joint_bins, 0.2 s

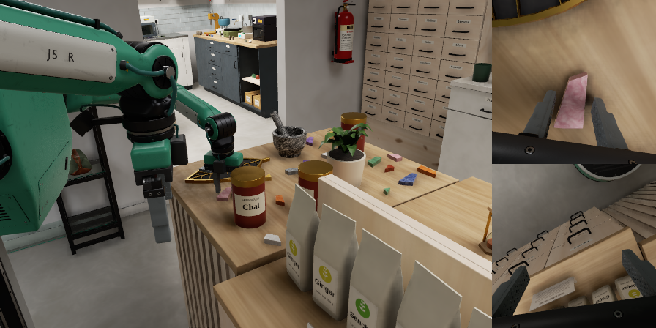R joints -13 126 24 132 122 -73 49, 393 -311 289, 0 0 -100, 0 100 0, 110. L joints 76 50 -93 110 -103 80 124, 530 236 22, 0 1 -100, 89 -46 0, 42. Torso joints 705. Base. Camera 450 -820 581, 13 90 -41, 99 -16 -5

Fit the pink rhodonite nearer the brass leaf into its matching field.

128 128 128 128 128 128 128 255 128 129 128 129 127 127 128 6 128 128 128 128
